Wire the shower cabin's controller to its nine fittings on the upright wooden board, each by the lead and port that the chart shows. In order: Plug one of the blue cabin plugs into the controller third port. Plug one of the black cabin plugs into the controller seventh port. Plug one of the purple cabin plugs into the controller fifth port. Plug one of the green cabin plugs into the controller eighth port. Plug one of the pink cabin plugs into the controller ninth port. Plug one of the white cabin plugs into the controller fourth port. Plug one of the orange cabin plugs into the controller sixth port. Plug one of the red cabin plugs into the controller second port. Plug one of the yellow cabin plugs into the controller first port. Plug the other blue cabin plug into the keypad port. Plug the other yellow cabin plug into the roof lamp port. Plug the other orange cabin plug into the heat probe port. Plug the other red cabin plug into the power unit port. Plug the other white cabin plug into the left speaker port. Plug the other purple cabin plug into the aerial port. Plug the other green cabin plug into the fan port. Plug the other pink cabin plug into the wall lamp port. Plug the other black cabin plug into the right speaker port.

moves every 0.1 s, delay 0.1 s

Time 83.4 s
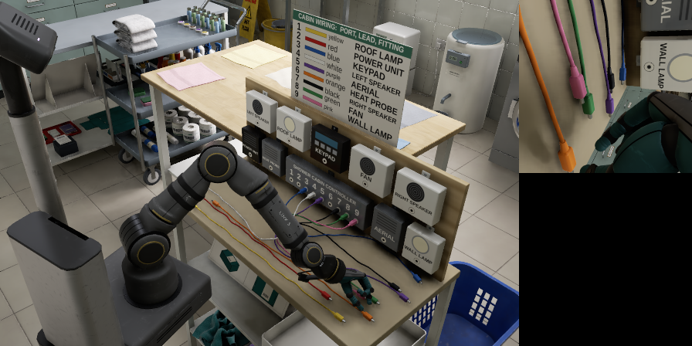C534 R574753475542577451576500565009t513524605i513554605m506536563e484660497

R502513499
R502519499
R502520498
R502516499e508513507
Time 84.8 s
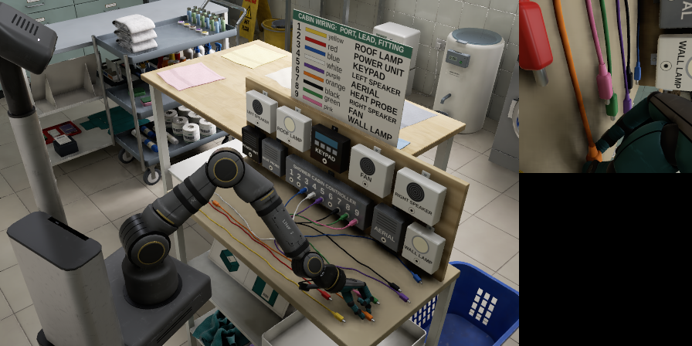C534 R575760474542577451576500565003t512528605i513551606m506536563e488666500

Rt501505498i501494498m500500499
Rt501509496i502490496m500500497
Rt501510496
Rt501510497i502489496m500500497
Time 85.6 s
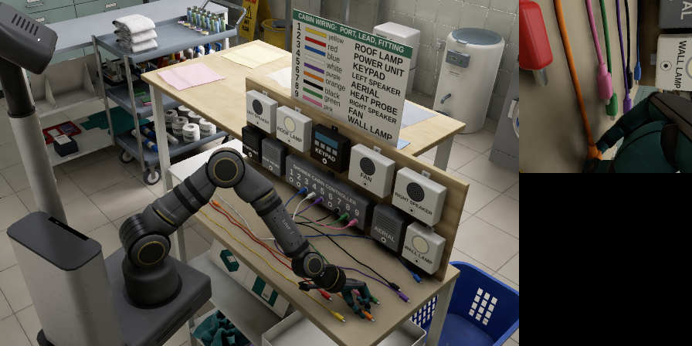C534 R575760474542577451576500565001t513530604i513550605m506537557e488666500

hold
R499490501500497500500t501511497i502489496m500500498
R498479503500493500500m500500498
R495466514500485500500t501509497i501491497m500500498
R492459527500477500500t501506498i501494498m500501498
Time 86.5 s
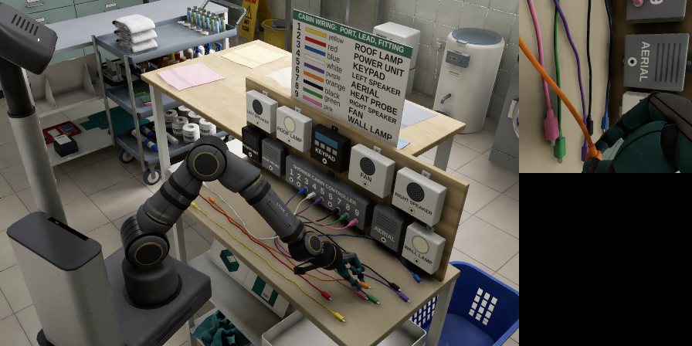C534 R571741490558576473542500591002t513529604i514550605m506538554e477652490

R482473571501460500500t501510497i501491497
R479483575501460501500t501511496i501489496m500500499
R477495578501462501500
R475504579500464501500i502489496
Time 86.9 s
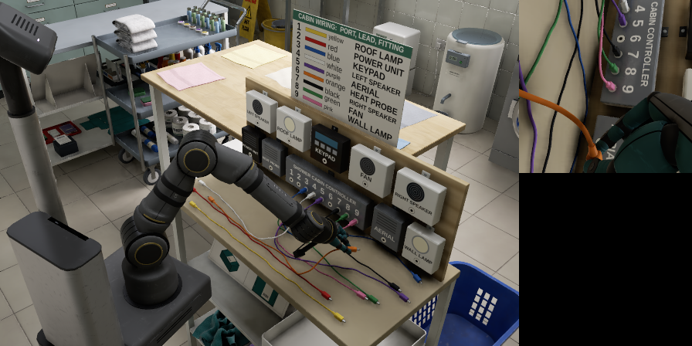C534 R565735511564576497505500600001t512530604i513549605m506538553e474650490

R474512579500467501500
R474517579500468500500t502509498i502491497
R474519579501469500500t501506498i501494498
R476520577501470500500t501504499i500496499m500500501
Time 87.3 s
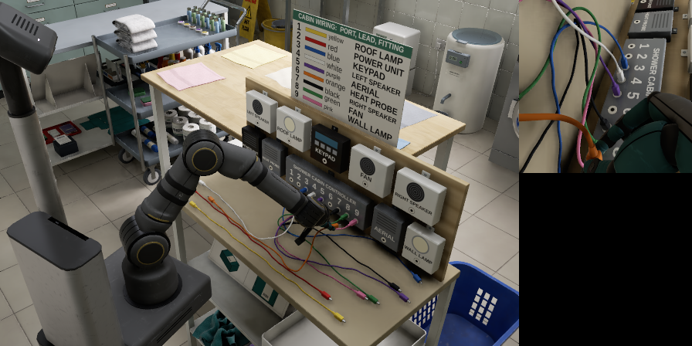C534 R555739540560577523464500593001t513529604i514549605m506538553e477654497

R486519570501473500500t501505499m500500502
R497517561500476500500
R508514545500482500500i501494498
R513511531500487500500t501507498i501493498
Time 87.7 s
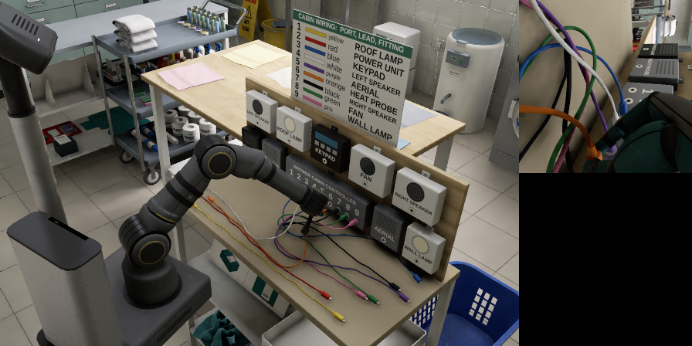C534 R551744559552577538441500581002t513529605i513550606m506538554e481660503

R511507516t501508497i501492497
R506503507t501509497i501491497m500500499
Rt502510496i502490496
Rt501506498i501494498
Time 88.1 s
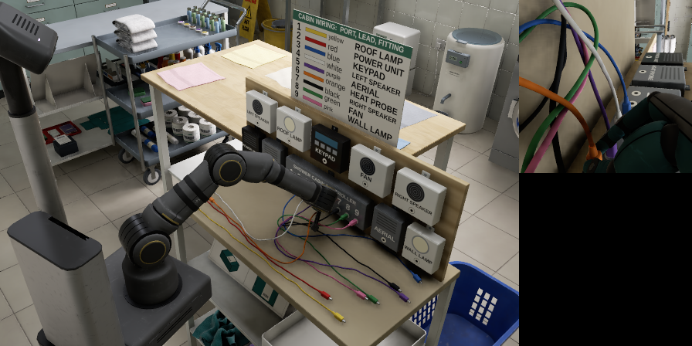C534 R553747565548577542434500576001t513530604i513549605m506538554e486668506

Rt501505499i501495499
Rm500500501
Rt501505499
Rm500499502
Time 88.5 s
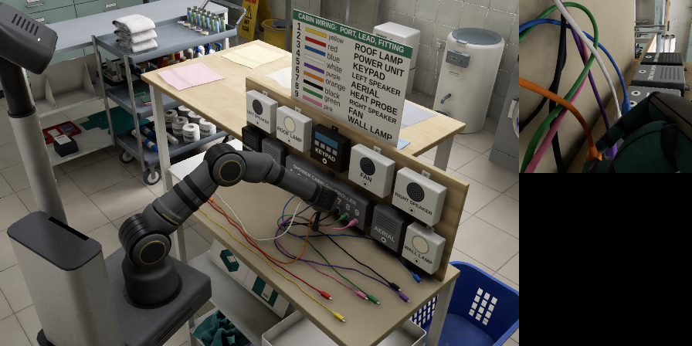C534 R553747565549577542435500576002t513529605i513550606m506538554e486668506

R502499502
R504498503
R505498504
R506499504
R505499504
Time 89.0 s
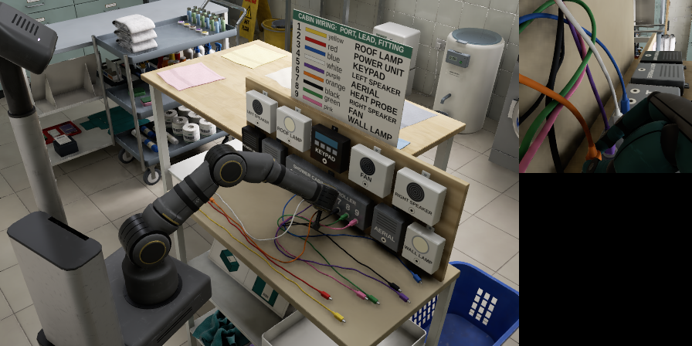C534 R554746566548577542435500576001t513529605i513550606m506537556e487669507

R505499504
Rt500506498
Rt500507498i501493498
Rt499508497i501492497m500501499
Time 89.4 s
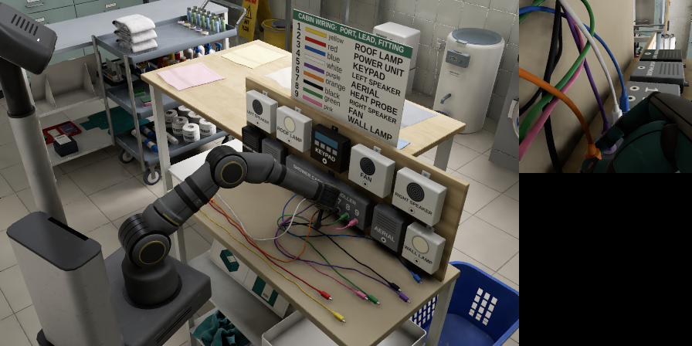C534 R555746567548577542435500576001t514529604i514550606m506537556e487670507

Rt499509497i501491496m500501498
Rt499510497i501490496
Rt499511496i501489496m500500498
R503500501500498500500t500519493i503482493m499500500
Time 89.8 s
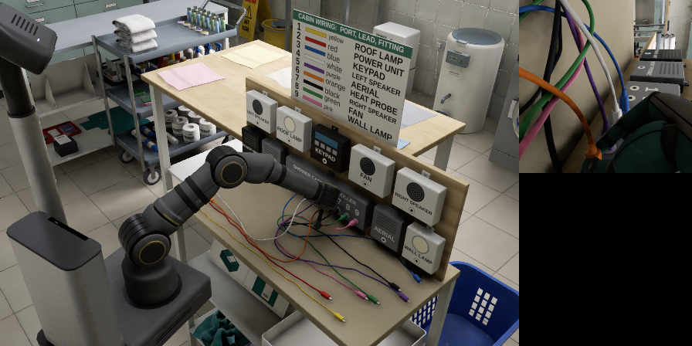C534 R555746567548577542435500576001t514530604i513549605m506538554e487670507

R504500502500495500500t502528486i506473486
R506500502500493500500t502529485i506472484
R506500502500493500500t502529485i506471484m500500499
R505501502500494500500
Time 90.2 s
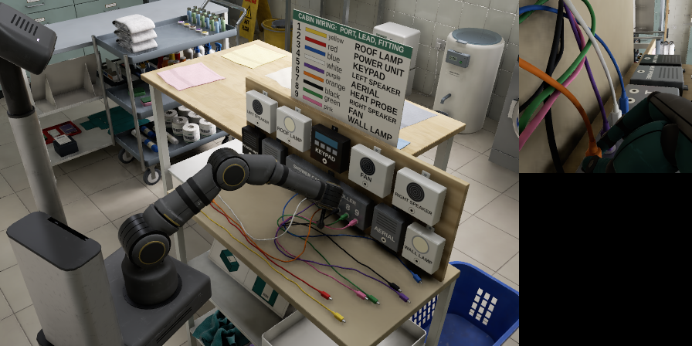C534 R556746567545577545430500571000t515531604i513549605m505538554e489673507

Ri506471483
Rt500528485
hold
R503500503
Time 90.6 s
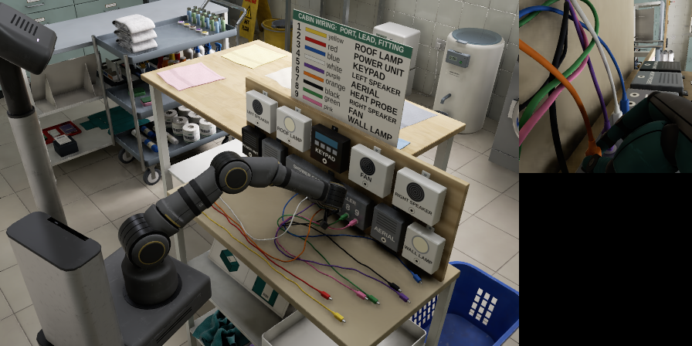C534 R556746567544577546428500569000t515531604i514549605m505538553e490674507

hold
hold
R504500503500499499500
R506500504500497499500
R508500505501495500500
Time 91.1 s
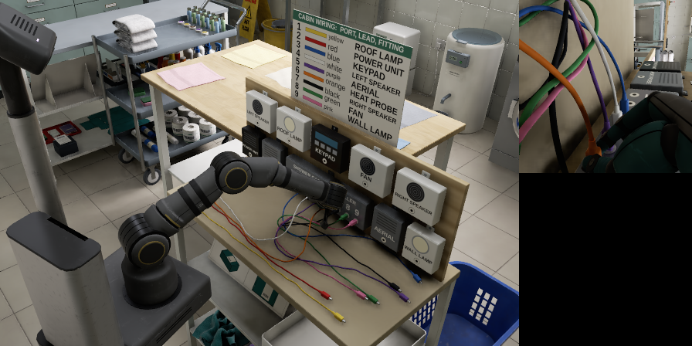C534 R556746567544577546427500569000t515531604i514549605m505538553e490675507

R509500506501495500500
R509500507501496500500
R508501506500497499500t499527486i506470483
R506500505500498499500
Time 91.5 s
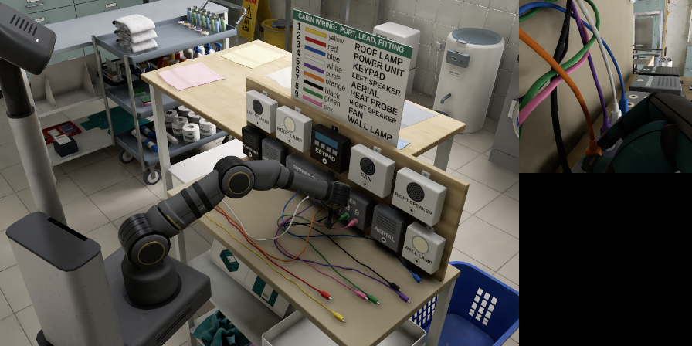C534 R557746568541577549424499565000t516532603i514549605m505538553e492678507

hold
hold
Rt501527485i506470483
hold
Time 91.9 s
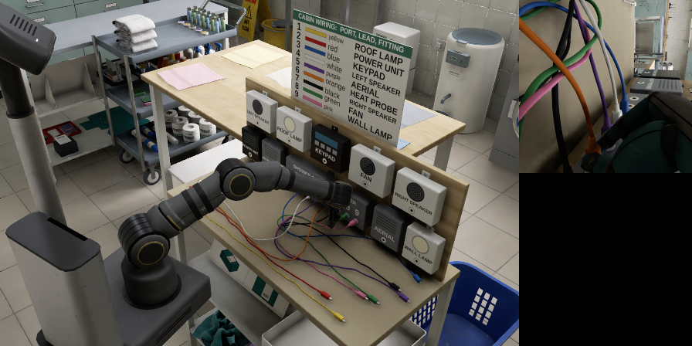C534 R558746568540577549423500563000t517532603i514550605m505538553e492679508

hold
R502500501t499514494i503484493
R499500499t499500500i500499500
R498500498t499499500i499500500
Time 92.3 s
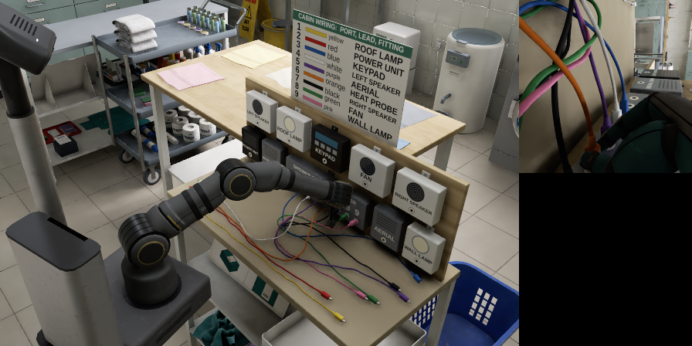C534 R558746568540577549423500563000t518532603i514550605m505538553e492679508

Rt499498500i499501500
Rt499498500i499501499
Rt500497500i500502499
R500500500
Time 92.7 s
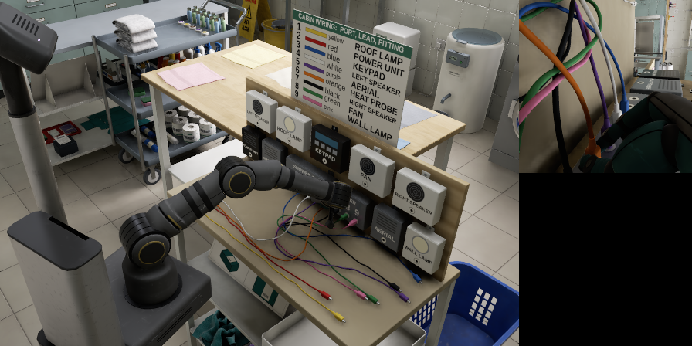C534 R557746568541577549423500564003t517529603i513553605m505538553e492678507

Rt500498500
Rt499498500m500499502
Rt497498501m500500504
Rt496498501m500499507
R499500499t497498501
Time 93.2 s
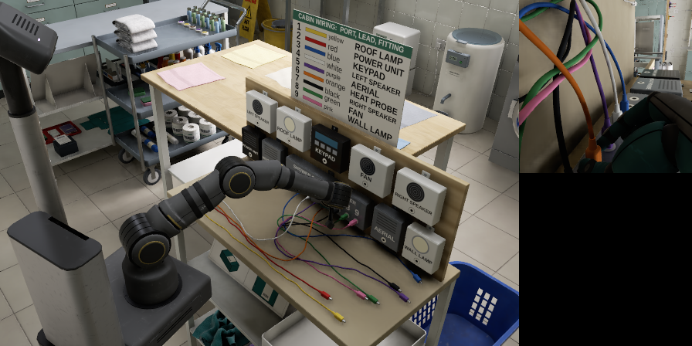C534 R557746568541577549423500564006t516527604i513554605m505537554e492678507

Rt498499500i499500500m500500503
Rm500500502
Rm500500502
hold
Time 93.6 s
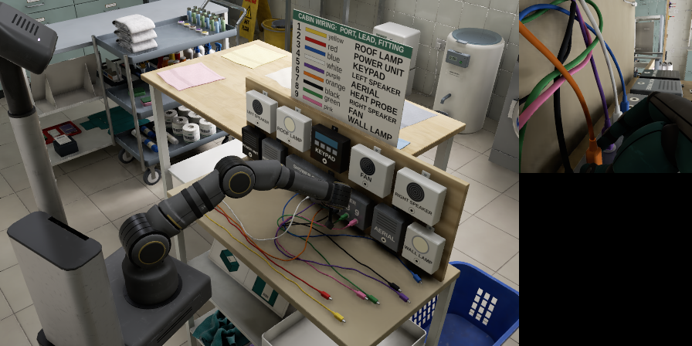C534 R557746568541577549423500564008t513525604i513554605m505536561e492677507

Rm500500502
R497496497
R492489492
R488482481500506500500
R486478469500514500500
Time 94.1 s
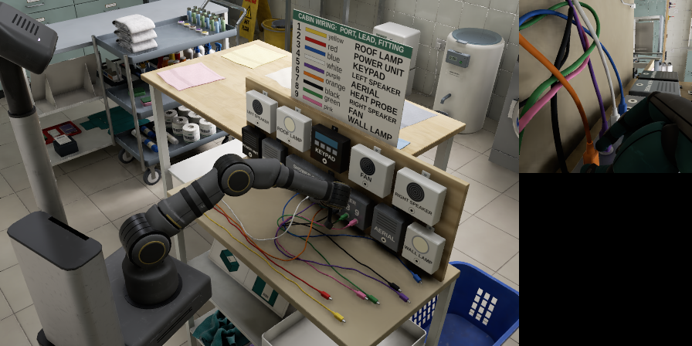C534 R555743566542577549424500564008t513525604i513554605m505536562e490673506

R486480458500524500500
R487483451500532500500
R489487448500537501500
R490490446500539501500
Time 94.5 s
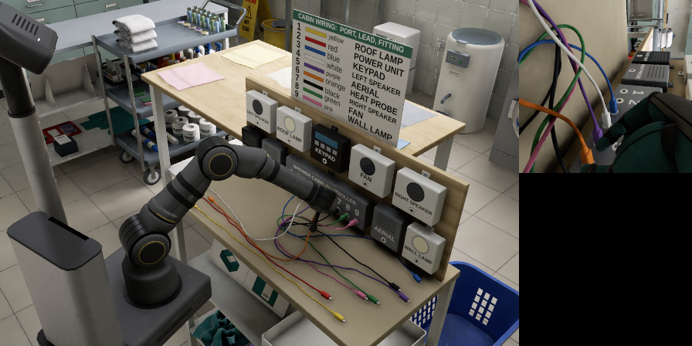C534 R553738553553576537442500582008t513525604i513554605m505536562e482661502

R490492445500540501500
R491494444499540500500
R491497443499540501500
R491501441499540501500
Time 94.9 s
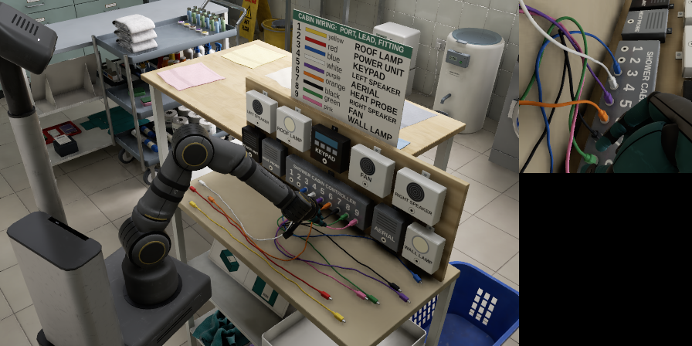C534 R551735534564576511483499599008t513525604i513555605m505536562e470649495

R491505439500540501500
R492509437499540500500
R492513436499540500500
R492516434499541501500
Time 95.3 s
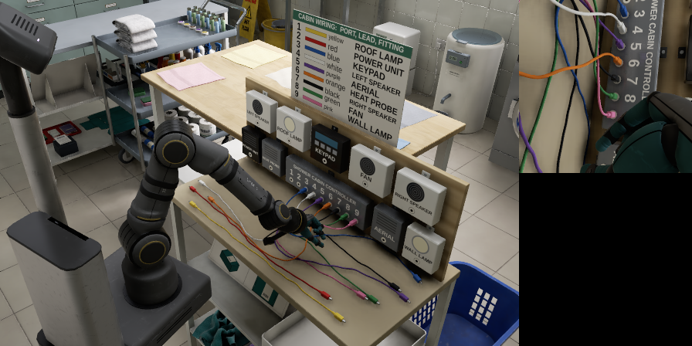C534 R549737511561577480533499595008t513525604i513555605m505536562e460643489

R494522440500538501500
R498531452499531500500
R502535468499522500500
R505534484
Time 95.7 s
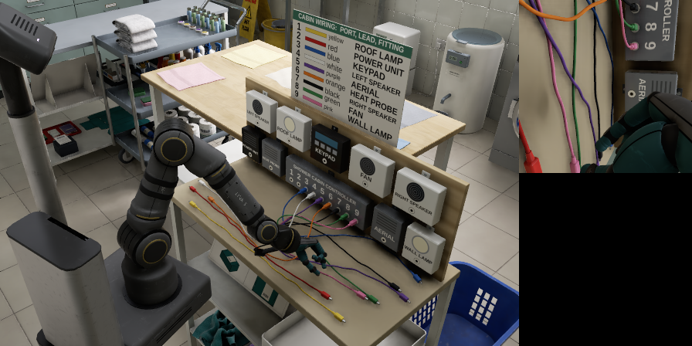C534 R547746493548577459565500576008t513525604i513555605m505536562e463645494

R505525494
hold
R502506501
hold
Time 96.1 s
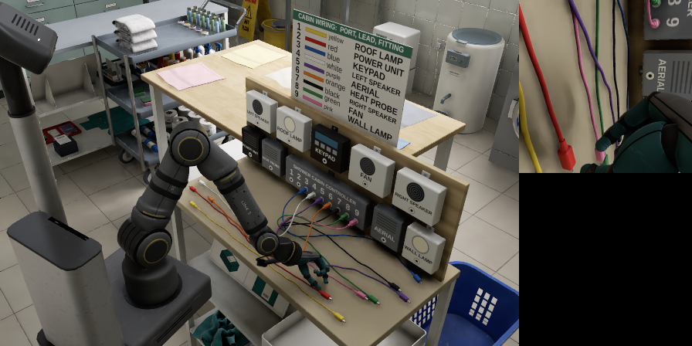C534 R548752492547577457568500573008t513525604i513555605m505536562e468649498

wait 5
R501499500
hold
hold
R501500501
hold
hold
R501507500
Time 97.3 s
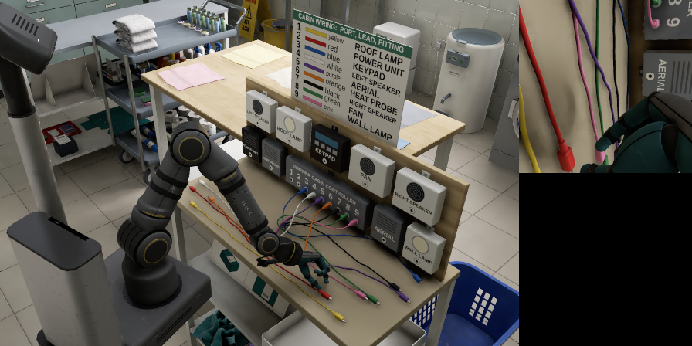C534 R549753492547577457568500573008t513525604i513555605m505536562e468649499

R501513499500501500500
R502519498
R502520498
R502516499
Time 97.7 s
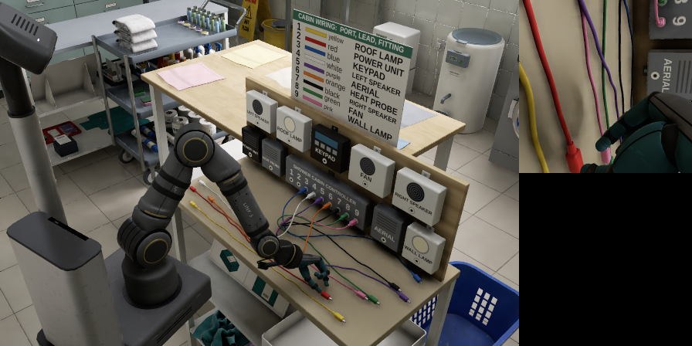C534 R549757492547577456568500573008t513525604i513555605m505536562e472652501

R501511499
hold
hold
hold
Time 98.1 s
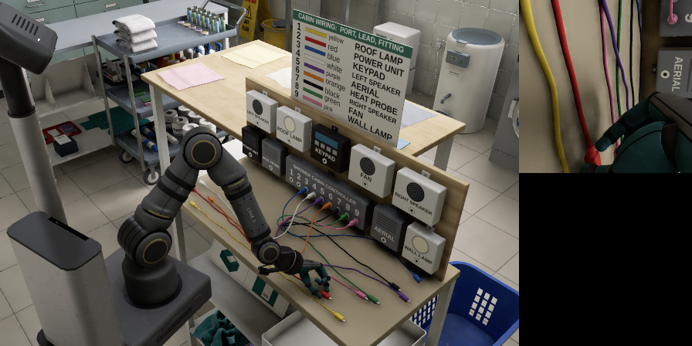C534 R549760491546577456569500573008t513525604i513555605m505536562e474654503

Rt500502500i500498500
Rt500504500i501496500
hold
Rt500504500i500496500
Rt500504500i500496500
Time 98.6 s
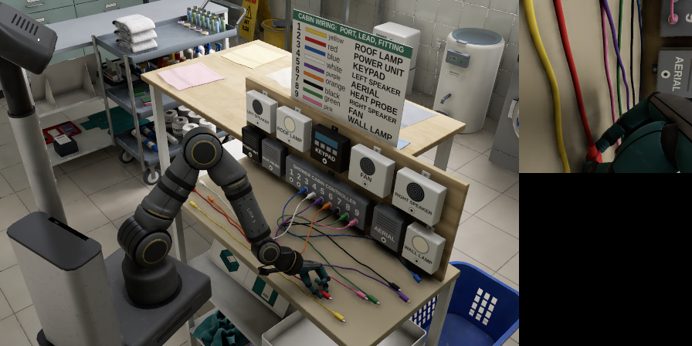C534 R549760491546577456569500573003t513528604i513552605m505536562e474654503

Rt500500501i500497500
Rt500503499i500497499
Rt501507497i501493497m500500498
Rt502511496i502491496m500500497
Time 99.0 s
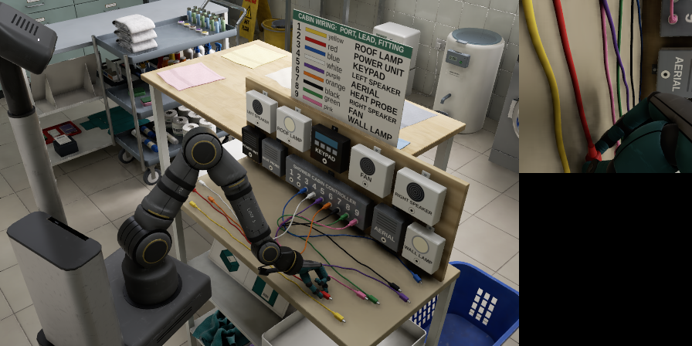C534 R549760491546577456569500573002t513528605i513550605m505536562e474654503

Rt501508497i501493497
Rt500504499i500497499m500500497
Rt500503499m500500497
hold
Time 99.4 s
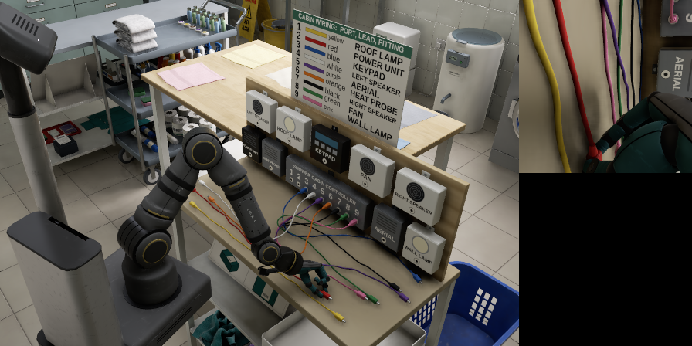C534 R549760491546577456569500573001t513529604i513550605m505536559e474654503

Rm500500498
hold
R501495498
R502486494500499500500
R501473487500494500500
R500461478500486500500
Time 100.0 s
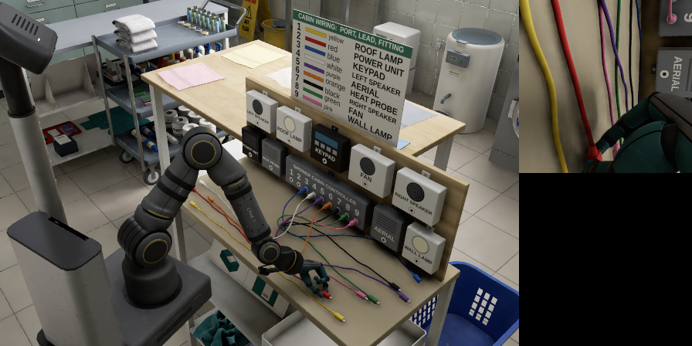C534 R549759491547577456568500573002t513529604i513550605m505536556e473653502

R497455486500478500500
R493455507500472500500t501505499i501496499
R491461535499470500500t501506498i501495498m500501499
R490467558499470500500t501507498i501493498m500501498
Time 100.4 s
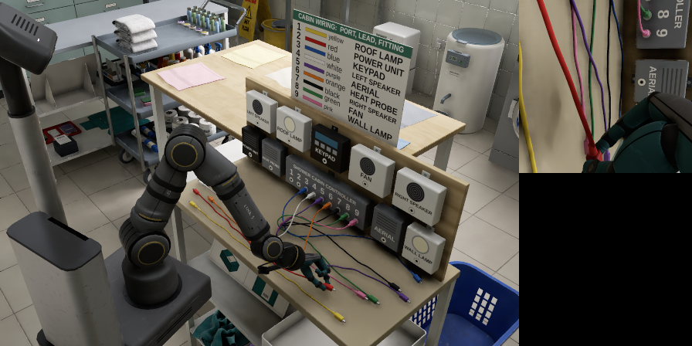C534 R549744488556577469549500587002t513529604i513550605m505537556e463644487

R490474571500472500500t500508498i501492498
R489478577500473500500t500509497i501491497m500500498
R488483578500474500500t501510497i502490497m500500498
R486487579500474500500
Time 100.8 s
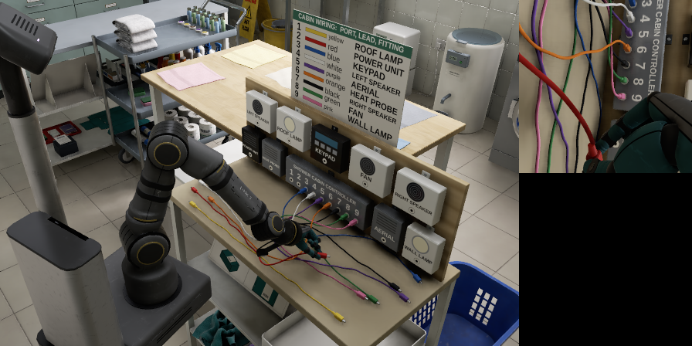C534 R545736507563576484524500597001t513530604i513550605m506537554e458642486

R484494579500474501500t501509497i501492497
R483500579501474501500t501505498i500495498
R482506579501474501500t501503499i500497499m500500501
R480511578501475500500m500500502
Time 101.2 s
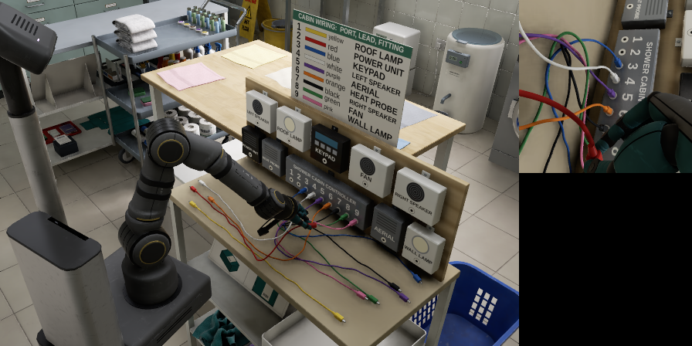C534 R540733533564577502495501600001t512530604i513550605m506537553e458642489

R479515577500475500500t501505499i501496499
R479517576500475500500t501506498i501494498m500500501
R480517576500475500500t501508498i501493498m500500499
R480518576501475500500t501508497i501492497
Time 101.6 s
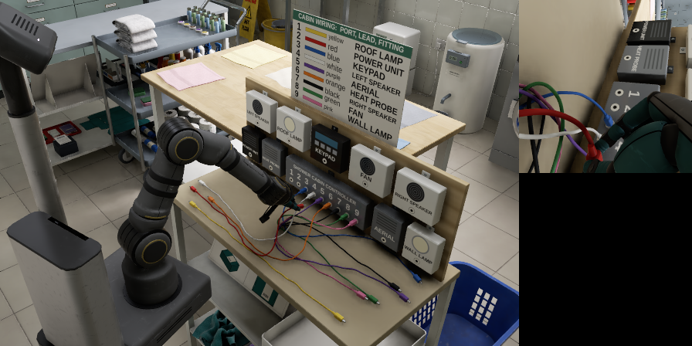C534 R531738561560577522465501593002t513529604i514550605m506537555e466648500

R486517572501477500500t501509497i501491497
R496517565501479500500t501510497i501490497
R507515552500483500500t502510497m500500499
R514512536500487500500
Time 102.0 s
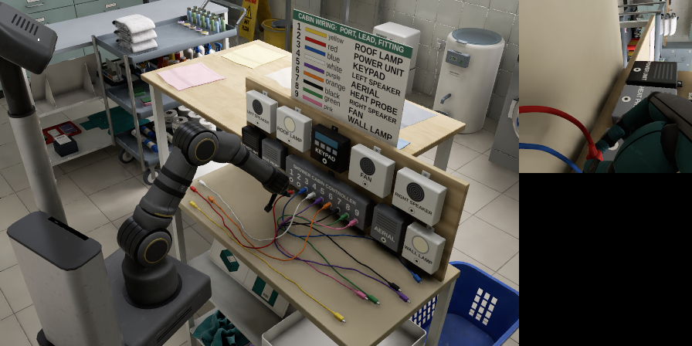C534 R526744585552577537442500582001t513530604i513550605m506537554e472658511

R514508521500492500500
hold
hold
Rt501506498i501494498
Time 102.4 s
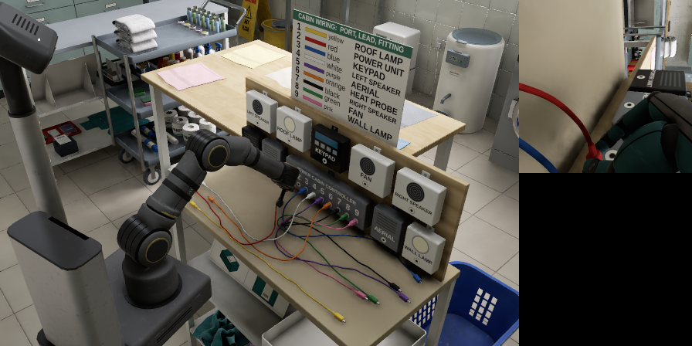C534 R529747592548577541435500576001t513530604i513549605m506537553e476664515

Rt501503499i501497499m500500501
Rm500500502
R501499500
R503498501t500504499m500500502
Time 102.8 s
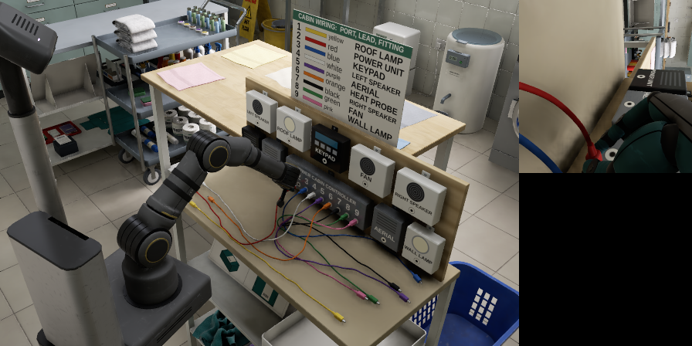C534 R530747592548577542435500576002t513529604i514550605m506537554e476664515

R505497502
R506498503
R506498503
R505499504
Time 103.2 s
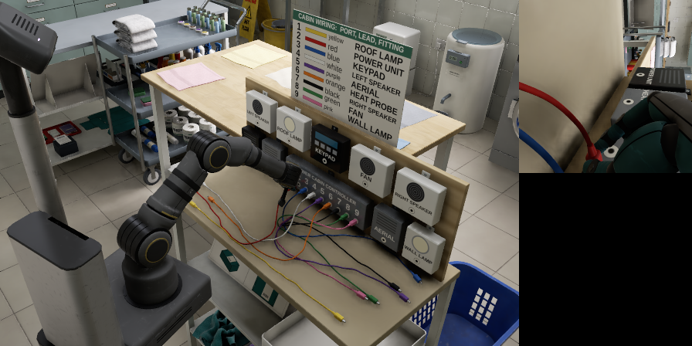C534 R531746593549577542435500576002t513529604i514550605m506537555e476664515

R505499503
hold
R503500502t500505499i500495499
hold
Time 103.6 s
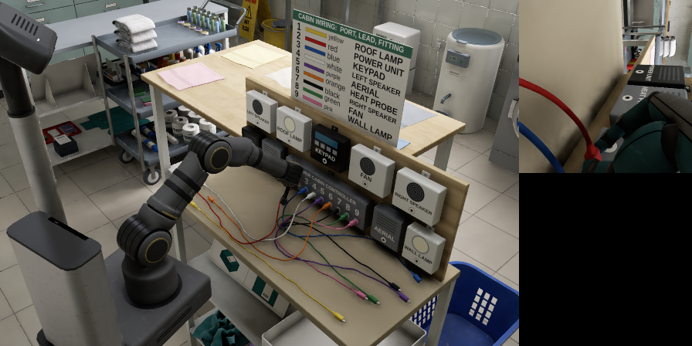C534 R532746594548577542435500576002t513529604i514550605m506537555e477665516

Rt500506498i500494498
Rt500507498i501493498m500500499
Rt500508497i501492497m500500498
R502499501501498500500t501516494i503485494m500500499
